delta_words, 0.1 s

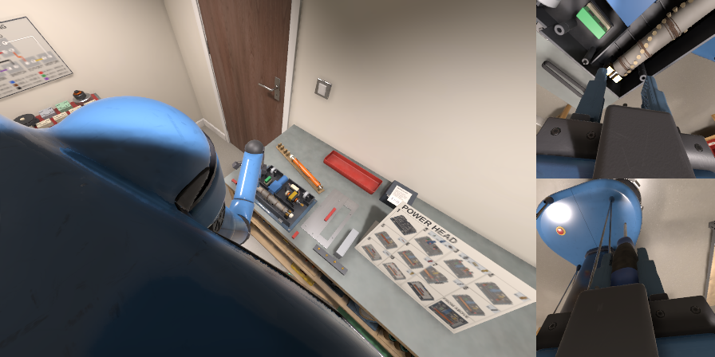R 234 931 -145, 0 100 0, 66 0 -75, 30. L -54 791 520, 0 100 0, -9 0 -100, 46. Base. Head 44 56. Camera 1728, 0 83 56, 100 0 0

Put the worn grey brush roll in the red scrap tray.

R right 0 close 30 L right 19 up 1 near 15 cw 9 B500500500 E500500
